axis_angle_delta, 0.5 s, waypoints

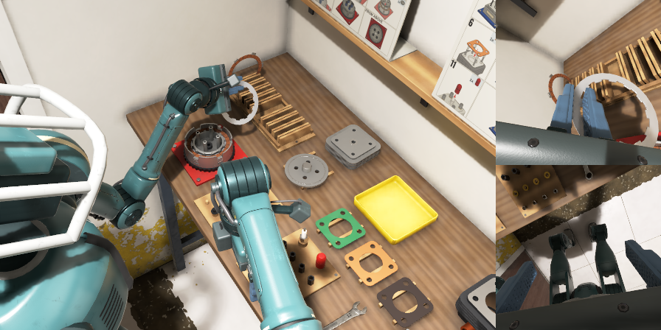R 349 -49 288, 0 0 -100, 0 -100 0, 110. L 511 502 185, 74 52 -43, -5 -59 -80, 13. Base. Camera 214 -482 1047, 21 63 -75, 95 -32 0

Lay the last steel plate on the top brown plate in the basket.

right position: 0.0 0.0 0.0
left position: -6.0 0.3 -3.5; rotation: -0.93 -0.34 0.13 31.6; gripper: 0.0
base: 0.0 0.0 0.0
